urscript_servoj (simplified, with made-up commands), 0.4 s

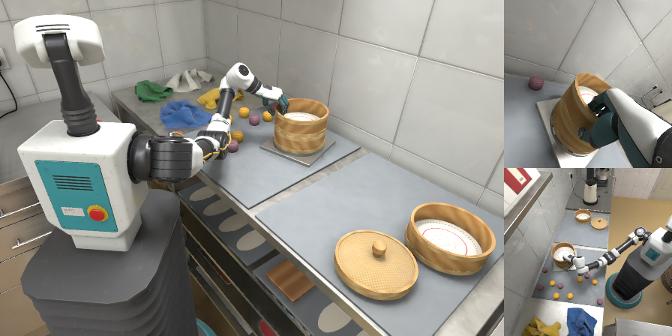R joints 61 7 55 -48 -96 66, 618 -435 153, 8 -26 -96, 8 -96 27, 25, tips 15 27 124, 21 67 126, 4 66 125, -12 66 121, -27 69 109. Torso joints 378. Base. Camera -637 -423 759, 81 6 -58, 8 -100 1
servoj([1.0611, 0.1222, 0.9666, -0.8296, -1.6718, 1.1599])
rq_move(190)
set_thumb([0.015, 0.027, 0.124])
set_index([0.021, 0.067, 0.126])
set_middle([0.004, 0.066, 0.125])
set_ring([-0.012, 0.066, 0.121])
set_little([-0.027, 0.069, 0.109])
set_torso([0.378])
set_base([0.000, 0.000, 0.0000])

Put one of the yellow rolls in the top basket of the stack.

servoj([1.1027, 0.1213, 0.9634, -0.8366, -1.6947, 1.1292])
set_thumb([0.015, 0.026, 0.124])
set_index([0.021, 0.067, 0.125])
set_ring([-0.013, 0.066, 0.122])
